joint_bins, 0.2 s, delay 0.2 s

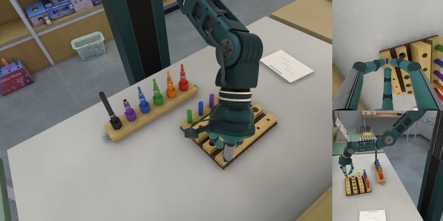R joints 15 34 47 -26 -49 -138, 585 -177 63, -1 0 -100, -69 72 0, 15, tips 0 -16 152, 13 8 152, -14 8 153. Torso joints 817. Camera 746 -411 546, -56 31 -77, 59 80 -11

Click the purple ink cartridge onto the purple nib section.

128 129 121 125 133 132 10 128 132 128 126 126 128 131 126 128 128
